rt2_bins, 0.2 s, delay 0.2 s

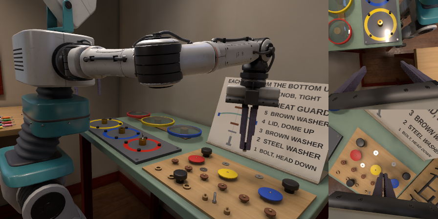R 367 -602 107, 0 0 -100, 44 -90 0, 5. L 329 377 135, 0 -17 -99, -100 0 0, 128. Base. Camera -190 -850 308, 67 71 -19, 73 -68 4

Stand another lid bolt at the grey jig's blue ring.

0 124 165 128 128 127 119 243 128 128 128 128 128 128 0 128 128 128
